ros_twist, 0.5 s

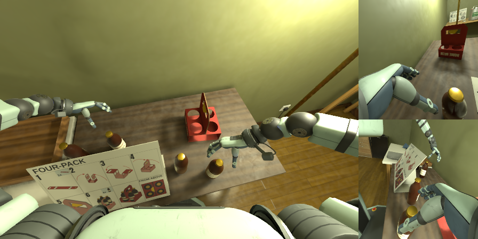R 287 -156 201, -49 24 -84, 43 90 1, 81, tips 13 -9 104, 17 87 105, 4 88 105, -11 88 102. L 475 341 200, -26 -48 -84, -89 46 0, 81, tips 12 8 104, 18 -84 106, 3 -88 105, -11 -88 102. Base. Head 0 57. Camera 124 1 735, 54 0 -84, 0 -100 0

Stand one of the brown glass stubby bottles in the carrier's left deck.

right_twist: {linear: {x: 0.000, y: 0.000, z: 0.000}, angular: {x: 0.00, y: 0.00, z: 0.00}}
right_gripper: {position: 0.081}
right_thumb: {thumb_x: 0.000, thumb_y: 0.000, thumb_z: 0.000}
right_index: {index_x: 0.000, index_y: 0.000, index_z: 0.000}
right_middle: {middle_x: 0.000, middle_y: 0.000, middle_z: 0.000}
right_ring: {ring_x: 0.000, ring_y: 0.000, ring_z: 0.000}
left_twist: {linear: {x: -0.113, y: -0.056, z: 0.002}, angular: {x: 0.00, y: -0.01, z: -0.76}}
left_gripper: {position: 0.081}
left_thumb: {thumb_x: 0.000, thumb_y: 0.000, thumb_z: 0.000}
left_index: {index_x: 0.000, index_y: 0.000, index_z: 0.000}
left_middle: {middle_x: 0.000, middle_y: 0.000, middle_z: 0.000}
left_ring: {ring_x: 0.000, ring_y: 0.000, ring_z: 0.000}
cmd_vel: {linear: {x: 0.000, y: 0.000}, angular: {z: 0.000}}
head: {pan: 0.00, tilt: 0.00}
